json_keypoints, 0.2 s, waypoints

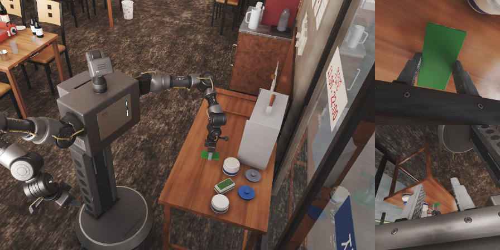R 301 -409 390, 0 44 -90, -100 1 0, 46. L 467 426 57, 1 0 -100, 49 -87 0, 53. Base. Camera 1003 -757 1411, -39 64 -66, 82 57 7
{"right": {"points": [300.9, -462.1, 497.6, 333.8, -409.1, 389.9, 267.6, -408.7, 390.2]}, "left": {"points": [466.5, 425.6, 176.6, 485.1, 393.7, 56.8, 449.6, 457.6, 56.5]}, "base": [0.0, 0.0, 0.000]}

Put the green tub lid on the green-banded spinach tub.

{"right": {"points": [300.8, -462.7, 497.3, 333.8, -409.6, 389.7, 267.6, -409.2, 390.0]}, "left": {"points": [483.0, 413.2, 217.4, 502.5, 388.3, 97.5, 463.7, 438.1, 97.4]}}
